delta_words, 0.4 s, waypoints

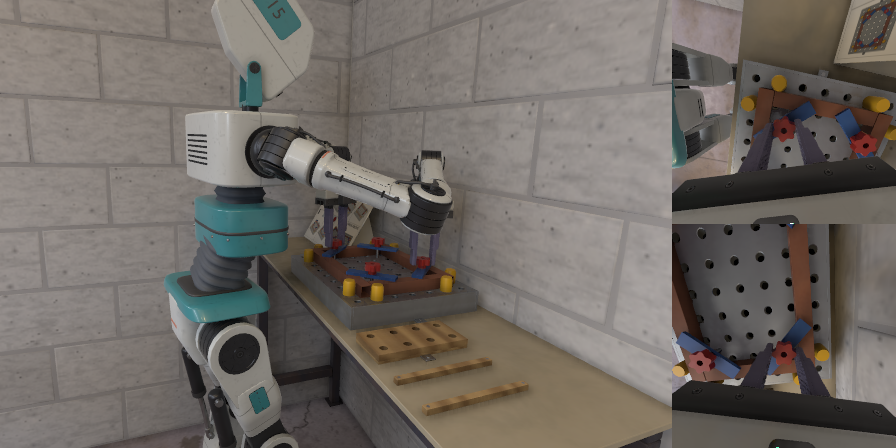R 242 308 1101, 0 100 0, 99 1 13, 41. L 7 307 1274, 0 100 0, 73 0 68, 40. Base. Camera 424, 1 19 98, 100 -3 0

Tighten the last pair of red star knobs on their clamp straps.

R up 2 cw 1 open 11 L tipaway 0 open 11 B500500500
